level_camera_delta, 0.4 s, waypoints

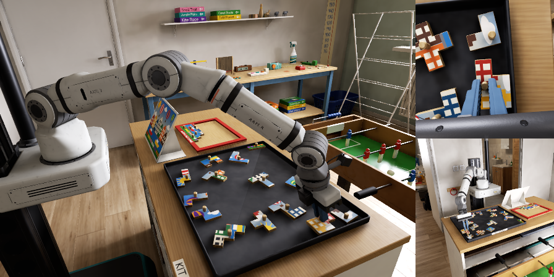R 280 495 542, 29 95 11, 36 0 -93, 10. Base. Camera 536, -2 42 91, 100 5 0

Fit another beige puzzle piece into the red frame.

R489461523500494500490
